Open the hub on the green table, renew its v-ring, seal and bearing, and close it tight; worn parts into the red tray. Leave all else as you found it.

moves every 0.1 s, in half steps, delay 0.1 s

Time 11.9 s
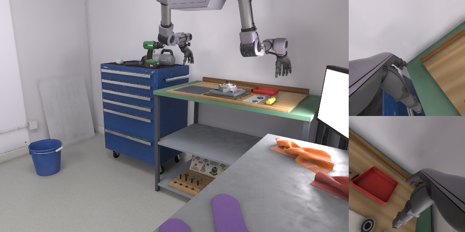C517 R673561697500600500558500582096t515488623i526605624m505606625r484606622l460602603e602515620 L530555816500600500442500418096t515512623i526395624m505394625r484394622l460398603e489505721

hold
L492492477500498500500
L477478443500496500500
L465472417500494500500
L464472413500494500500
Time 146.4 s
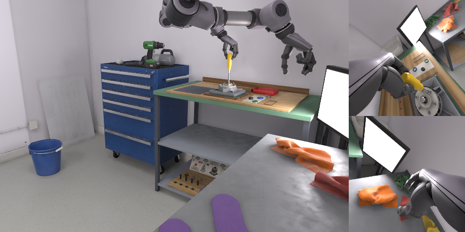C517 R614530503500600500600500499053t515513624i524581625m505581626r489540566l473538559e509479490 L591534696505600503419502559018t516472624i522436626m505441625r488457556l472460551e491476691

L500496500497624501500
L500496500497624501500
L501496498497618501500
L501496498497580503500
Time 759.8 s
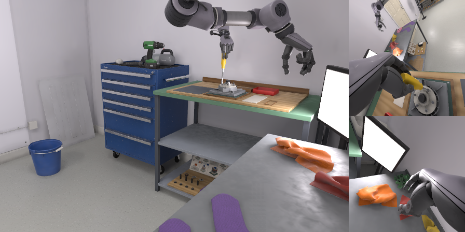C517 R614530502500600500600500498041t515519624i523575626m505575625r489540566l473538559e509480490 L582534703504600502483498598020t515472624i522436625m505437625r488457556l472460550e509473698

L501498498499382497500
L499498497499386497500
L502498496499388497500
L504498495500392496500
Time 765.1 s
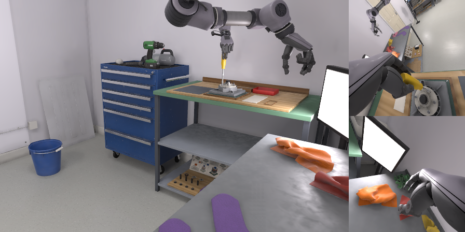C517 R614530502500600500600500498041t515519624i523575626m505575625r489540566l473538559e509480490 L582534703504600502494498600020t515472624i522436625m505437625r488457556l472460550e509473697

L502498496499380497500
L502498496499386497500
L503498497500386496500
L502498496500390496500
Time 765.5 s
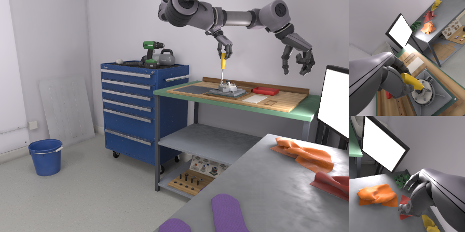C517 R613530502500600500600500498041t515519624i523575626m505575625r489540566l473538559e509480490 L582534703500600505420497560020t515472624i522436625m505437625r488457556l472460550e487467701

L503498497502388496500
L503500497501382498500
L503500499503380499500
L502498501503376499500
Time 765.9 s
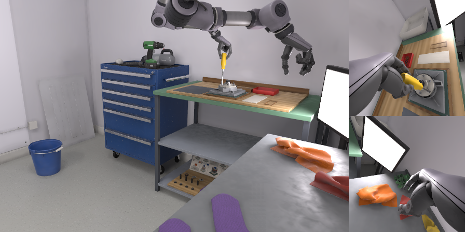C517 R613530502500600500600500498041t515519624i523575626m505575625r489540566l473538559e509480490 L582534702498600504402498483020t515472624i522436625m505438625r488457556l472460550e480478683

L504498502503376499500
L503498503504374502500
L502498501504376502500
L500498500502376501500
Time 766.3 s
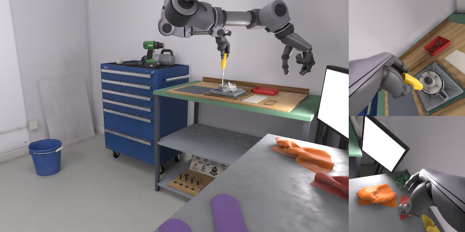C517 R613530502500600500600500498041t515519624i523575626m505575625r489540566l473538559e509480490 L582534703496600501452498412020t515472624i522436625m505438625r488457556l472460550e494490659

L499500502501378503500
L501498503501376503500
L501496503503392503500
L499496502503438503500
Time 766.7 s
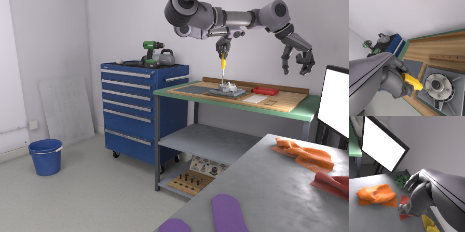C517 R614530502500600500600500498041t515519624i523575626m505575625r489540566l473538559e509480490 L582535703497600497539498408020t515472624i522436625m505438625r488457556l472460550e517491654

L498496499501478503500
hold
hold
hold
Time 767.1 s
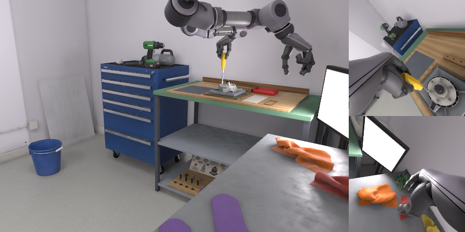C517 R613530502500600500600500498041t515519624i523575626m505575625r489540566l473538559e509480490 L582534703497600497563499422020t515472624i522436625m505438625r488457556l472460550e524490655

hold
L502502501
L504504502
L502506501
L500506500500508500500
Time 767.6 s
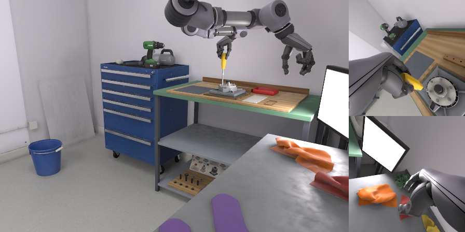C517 R613530502500600500600500498041t515519624i523575626m505575625r489540566l473538559e509480490 L582535703496600497563500422020t515472624i522436625m505438625r488457556l472460550e524490655

L499506497498550499500
L500506496498594499500
L498506495500616500500
L500506496500622500500
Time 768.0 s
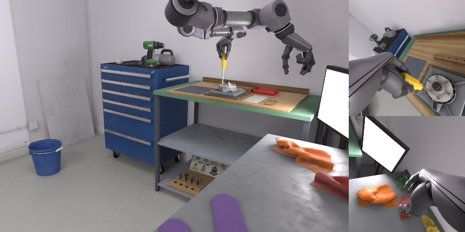C517 R614530502500600500600500498041t515519624i523575626m505575625r489540566l473538559e509480490 L583535703495600497532499405020t515472624i522436625m505438625r488457556l472460550e516491653

L497506497500624500500
L495506496500624500500
L495506496498622499500
L495506496498624499500
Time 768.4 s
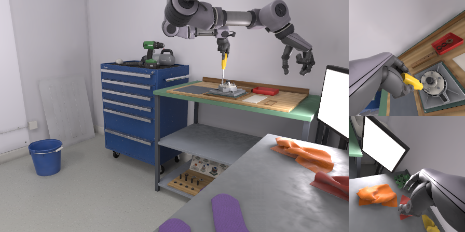C517 R614530502500600500600500498041t515519624i523575626m505575625r489540566l473538559e509480490 L583535703494600503447499415020t515472624i522436625m505438625r488457556l472460550e494490658

L495506498498624499500
L493506497496620498500
L495506498496616498500
L494506499498612499500
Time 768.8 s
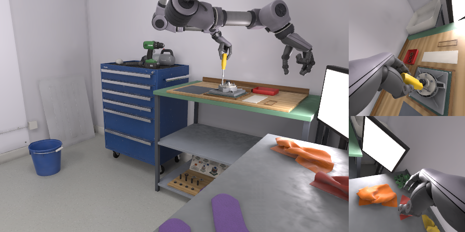C517 R614530502500600500600500498041t515519624i523575626m505575625r489540566l473538559e509480490 L583535702498600506401499489020t515472624i522436625m505438625r488457556l472460550e480479682

L496506500497612501500
L495506502497610501500
L495506502496616500500
L496506500497620501500
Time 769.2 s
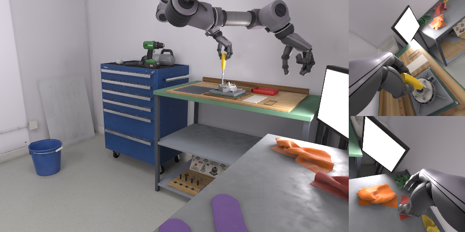C517 R614530502500600500600500498041t515519624i523575626m505575625r489540566l473538559e509480490 L583535703503600506424498564020t515472624i522437625m505438625r488457556l472460550e487468700

L496506500497624501500
L496506498497622503500
L498504499498592504500
L500504496498542504500
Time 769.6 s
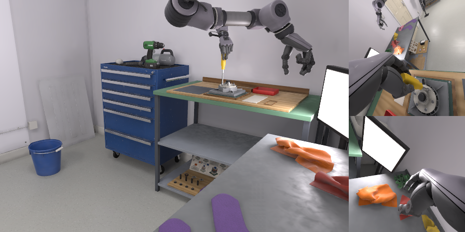C517 R614530502500600500600500498041t515519624i523575626m505575625r489540566l473538559e509480490 L582535703507600501501499600020t515472624i522437625m505438625r488457556l472460550e510474697

hold
hold
L500500500500498500500
L500500500500482500500
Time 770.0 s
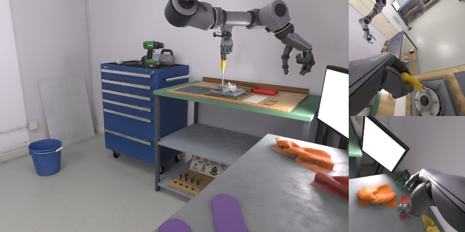C517 R614530502500600500600500498041t515519624i523575626m505575625r489540566l473538559e509480490 L582536702505600499520500598020t515472624i522436625m505438625r488457556l472460550e516475693

L502500501500466500500
L502500501500474500500
L500500500500490500500
hold
